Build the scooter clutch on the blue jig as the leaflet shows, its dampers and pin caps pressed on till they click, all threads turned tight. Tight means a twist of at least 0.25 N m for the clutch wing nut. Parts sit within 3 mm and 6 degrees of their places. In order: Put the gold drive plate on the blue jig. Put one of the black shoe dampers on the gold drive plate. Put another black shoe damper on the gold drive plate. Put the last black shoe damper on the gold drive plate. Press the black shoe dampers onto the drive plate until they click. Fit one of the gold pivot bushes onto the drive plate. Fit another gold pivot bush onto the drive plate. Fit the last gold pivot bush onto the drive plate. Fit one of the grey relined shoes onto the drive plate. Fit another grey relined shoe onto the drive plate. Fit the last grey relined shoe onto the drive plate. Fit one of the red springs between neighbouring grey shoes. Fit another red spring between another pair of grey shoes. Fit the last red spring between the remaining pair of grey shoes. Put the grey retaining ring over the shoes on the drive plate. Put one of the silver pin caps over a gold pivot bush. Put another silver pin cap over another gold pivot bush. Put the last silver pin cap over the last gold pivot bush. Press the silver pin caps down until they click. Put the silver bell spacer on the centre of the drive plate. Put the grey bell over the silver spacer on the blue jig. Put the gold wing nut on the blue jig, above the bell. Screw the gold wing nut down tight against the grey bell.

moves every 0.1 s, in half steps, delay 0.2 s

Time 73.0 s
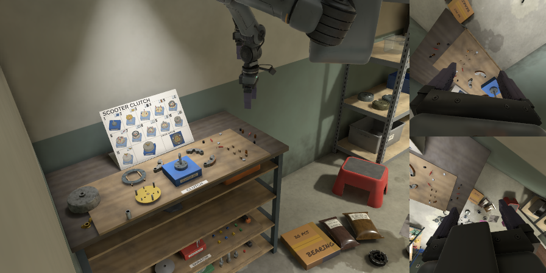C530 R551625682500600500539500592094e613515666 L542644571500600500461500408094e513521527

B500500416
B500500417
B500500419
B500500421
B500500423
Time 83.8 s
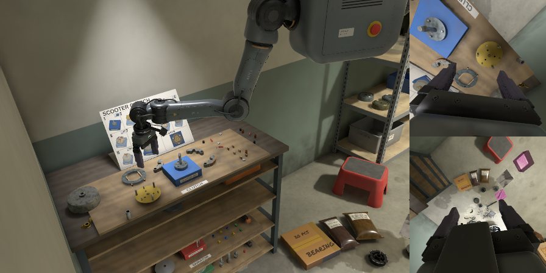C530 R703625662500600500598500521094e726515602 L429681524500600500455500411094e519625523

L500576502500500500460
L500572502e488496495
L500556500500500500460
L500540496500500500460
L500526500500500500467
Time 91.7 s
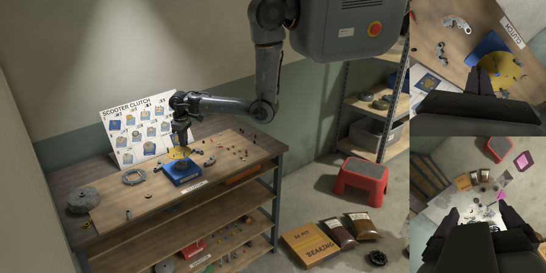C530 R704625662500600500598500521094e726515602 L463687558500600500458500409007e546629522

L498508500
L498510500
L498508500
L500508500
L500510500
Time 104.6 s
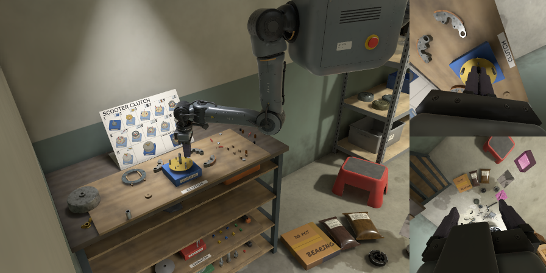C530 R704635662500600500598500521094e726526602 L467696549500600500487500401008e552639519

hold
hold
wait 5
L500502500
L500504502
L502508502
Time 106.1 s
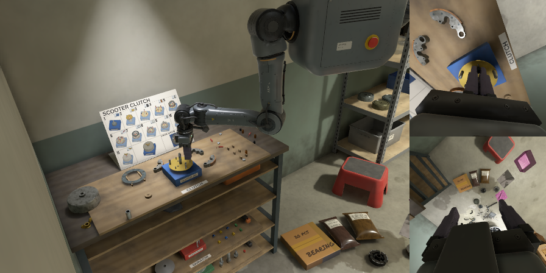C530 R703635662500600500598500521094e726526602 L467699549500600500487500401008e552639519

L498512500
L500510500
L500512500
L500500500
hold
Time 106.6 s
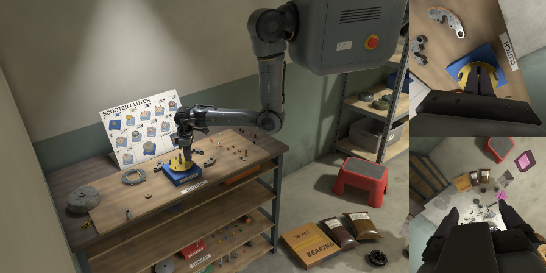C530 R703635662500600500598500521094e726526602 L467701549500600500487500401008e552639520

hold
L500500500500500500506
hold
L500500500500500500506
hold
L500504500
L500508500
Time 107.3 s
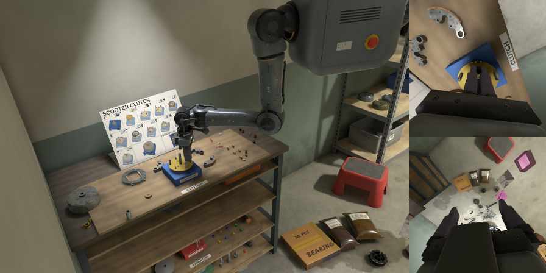C530 R704635662500600500598500521094e726526602 L467701549500600500487500401011e552639520

L500510500500500500506
L500510500
L500508500
hold
hold
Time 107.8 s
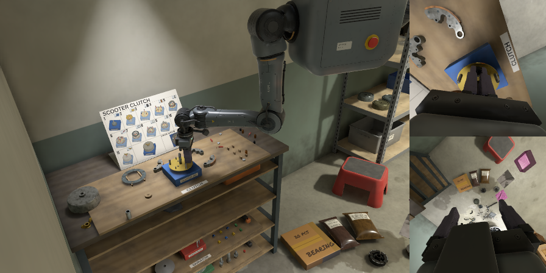C530 R704635662500600500598500521094e726526602 L467703549500600500487500401011e552639521

L500500500500500500510
L500500500500500500509
hold
hold
hold
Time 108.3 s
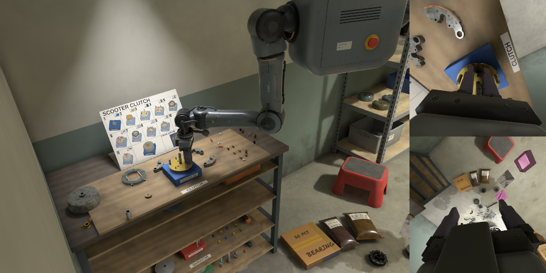C530 R704635662500600500598500521094e726526602 L467703549500600500487500401020e552639521

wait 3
L502482500
L506468506
L522474535
L542490567500502500506
L559504586500504498500
L562512592500506498500
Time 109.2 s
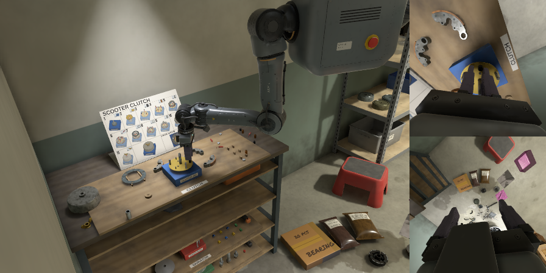C530 R703635662500600500598500521094e726526602 L470698554499600500487500401020e553639517

L564516594500506500500
L564516596
L564516596502504500500
L564514596502506498500
L564514596
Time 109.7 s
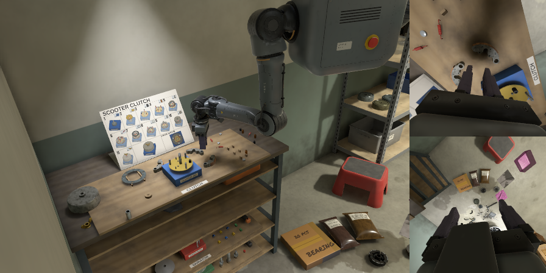C530 R704635662500600500598500521094e726526602 L488702580500600499483499402026e550639517

L564514596500504500500
L564514596500506500500
L562514594502506500500
L562514594502506500500
L564516594
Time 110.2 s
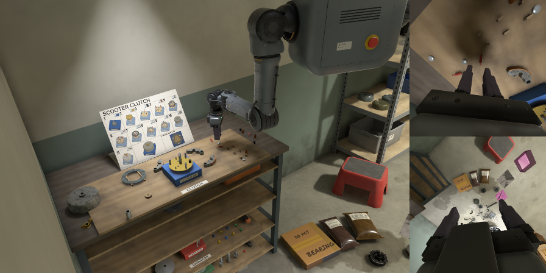C530 R703635662500600500598500521094e726526602 L507706609500600500477500403026e545639529

L564514596500504498500
L564514596500506498500
L560514592502506500500
L559514586502506500500
L548514569
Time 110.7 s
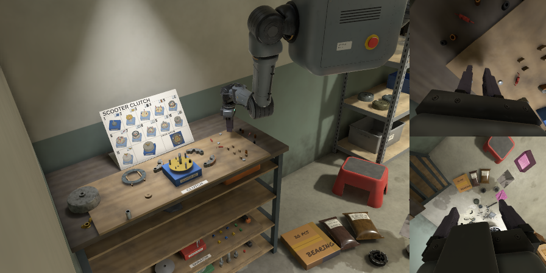C530 R704635662500600500598500521094e726526602 L522710632500600499473499404026e547635552

L535514552
L518516529
L511514517
hold
L502502502
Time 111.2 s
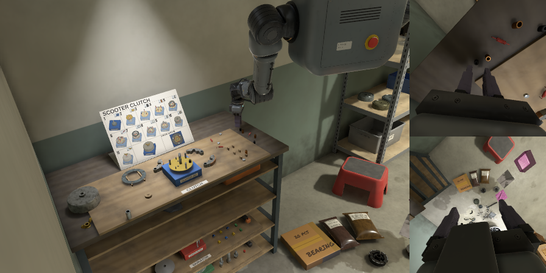C530 R704635662500600500598500521094e726526602 L532714647500600500471500404026e549628566

hold
hold
hold
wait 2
L502514500
L502528498
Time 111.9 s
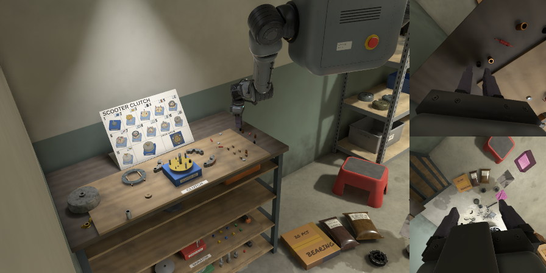C530 R704635662500600500598500521094e726526602 L533715648500600500471500404026e549628566

L502528500
L500522500
L500514500
hold
hold
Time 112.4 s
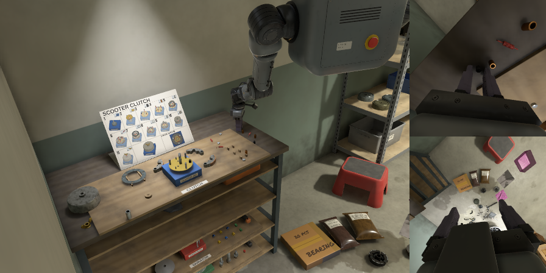C530 R704635662500600500598500521094e726526602 L533721647500600500471500404026e549626569

L500498502500500500497
L500500500500500500497
hold
L500500500500500500497
hold
L500500500500500500497
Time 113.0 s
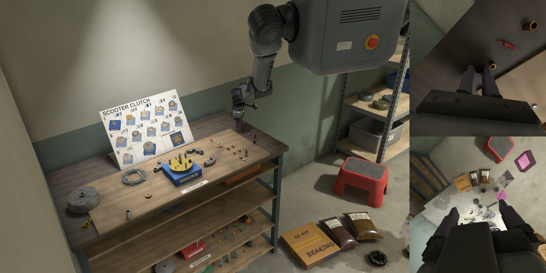C530 R704635662500600500598500521094e726526602 L533721647500600500471500404020e549626569

L500500500
L500500500500500500497
hold
L500500500500500500497
hold
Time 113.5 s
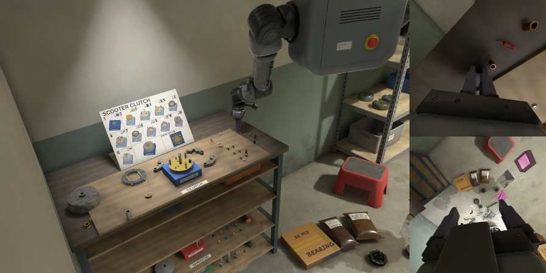C530 R704635662500600500598500521094e726526602 L533721647500600500471500404014e549626569

L500500500500500500497
hold
hold
hold
L500500500500500500497
hold
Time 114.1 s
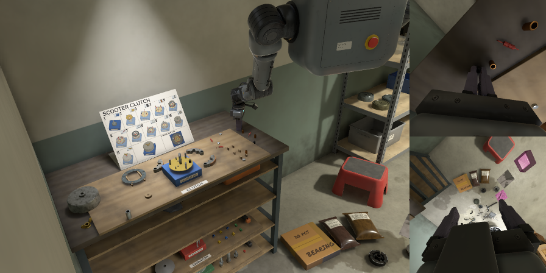C530 R704635662500600500598500521094e726526602 L533721647500600500471500404010e549626569

hold
L498482500
L494464494
L470464466500496500500
L446474436500494500500
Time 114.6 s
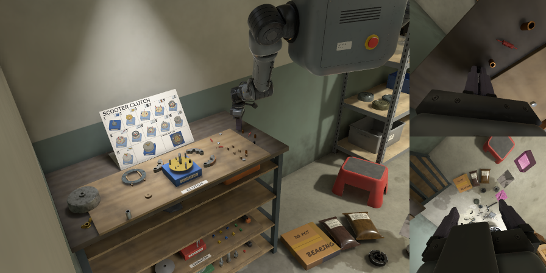C530 R704635662500600500598500521094e726526602 L532716646500600500471501404008e549628566

L427480417498492500500
L419480413498490500500
L417478415500490500500
L420480411500490500500
L420480411498490500500
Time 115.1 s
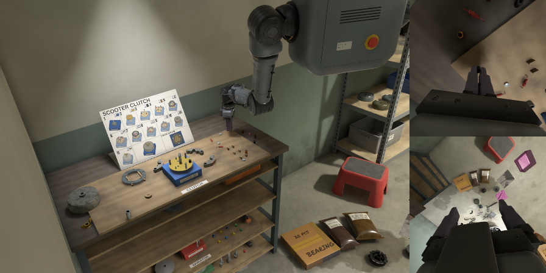C530 R704635662500600500598500521094e726526602 L512710624500600501480501402008e546637546

L417480413498490500500
L417478413500490502500
L421480413500490502500
L421480413498492500500
L419480415498492500500
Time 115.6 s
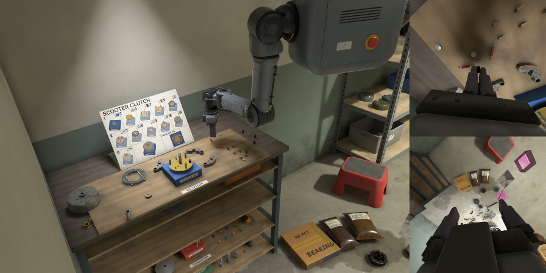C530 R704635662500600500598500521094e726526602 L492704602500600501488501401008e544639530

L419478413500490500500
L421480413500490500500
L421480413498490500500
L419478415498490502500
L421478417500488502500
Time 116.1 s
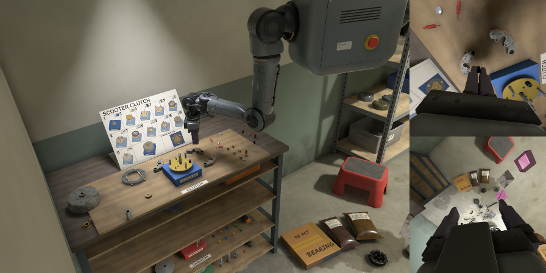C530 R704635662500600500598500521094e726526602 L470699578501600500497500400008e542640525

L429482423500488500500
L442490436
L455496451498496500500
L472502468
L483506483
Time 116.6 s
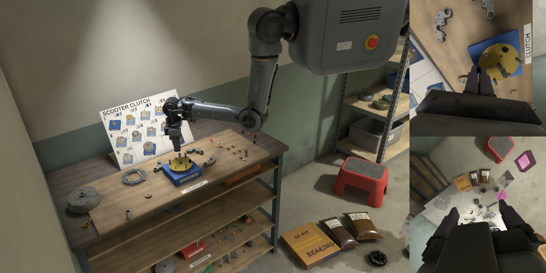C530 R703635662500600500598500521094e726526602 L452695559500600500505500400008e535639526

L493506492
hold
hold
hold
hold
hold
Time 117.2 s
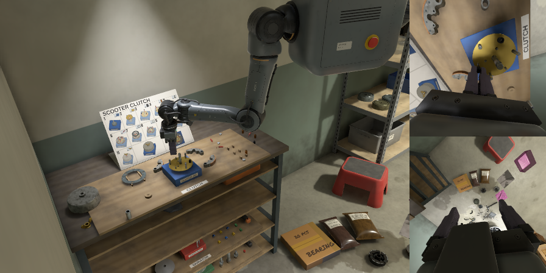C530 R704635662500600500598500521094e726526602 L450696557500600500505500400008e534639526

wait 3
L500502500
L500504500
L500506500
L500508500
L500508500
L500510500
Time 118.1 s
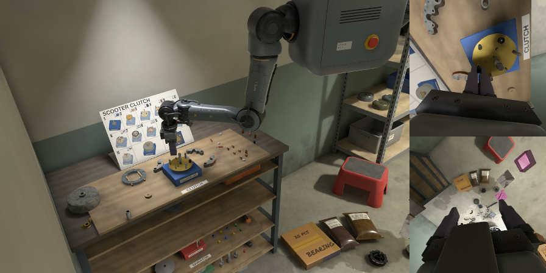C530 R703635662500600500598500521094e726526602 L450697557500600500505500400008e534639526

L500510500
L500510502
L500508502
L500508500
L500510500500500500506
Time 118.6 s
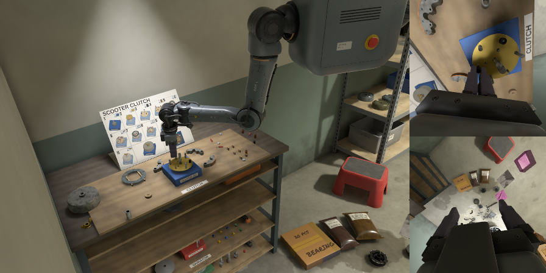C530 R704635662500600500598500521094e726526602 L450700557500600500505500400010e534639527

L500510500
L500508500
L500508500500500500506
L500508500
hold
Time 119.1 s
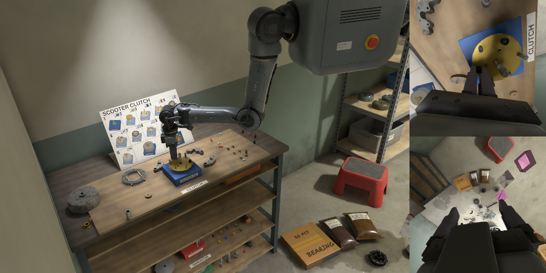C530 R704635662500600500598500521094e726526602 L450702557500600500505500400011e534639528

hold
hold
L500500500500500500510
L500500500500500500509
hold
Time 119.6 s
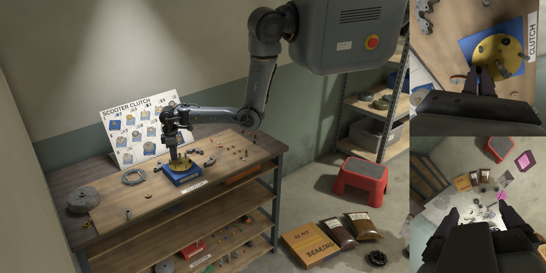C530 R704635662500600500598500521094e726526602 L450703557500600500505500400021e534639528

hold
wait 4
L500480500
L504460502500502500500
L523456513500510500500
L550464527500524500506
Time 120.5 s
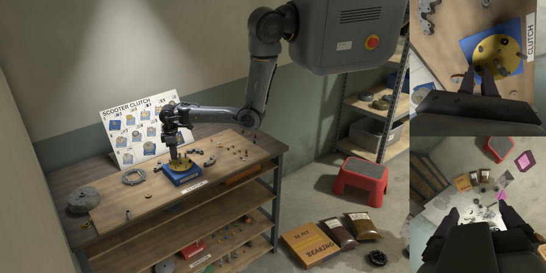C530 R703635662500600500598500521094e726526602 L451697557500600500504500400020e535639527

L572484537500550500500
L583504545500572500500
L595518552500580500500
L605522557502582498500
L607522557502580498500
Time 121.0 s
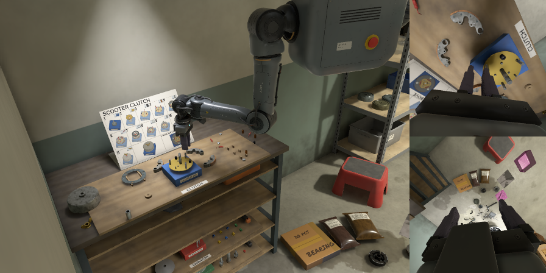C530 R703635662500600500598500521094e726526602 L470695568499600499455499411026e547640520

L606522559500580500500
L606522559500580500500
L606524559500580498500
L606522559500580498500
L604522559502580500500
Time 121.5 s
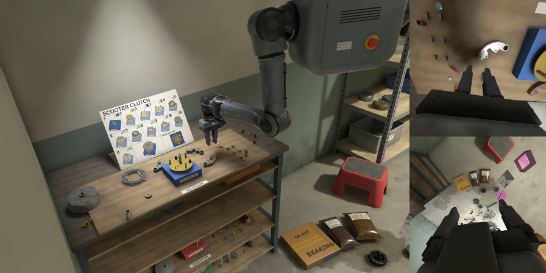C530 R704635662500600500598500521094e726526602 L500702584500600499406500467026e554639512

L606524559502580498500
L606524559500580498500
L604522561500580500500
L601522556500580500500
L585518547500580498500
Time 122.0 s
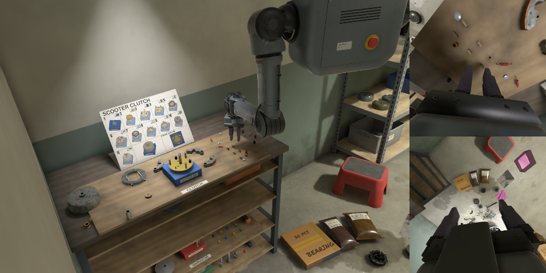C530 R704635662500600500598500521094e726526602 L529708600500600500409500542026e547639513

L568516540500574498500
L554516533500550500500
L544516527500524500500
L533516518500510498500
L519516511
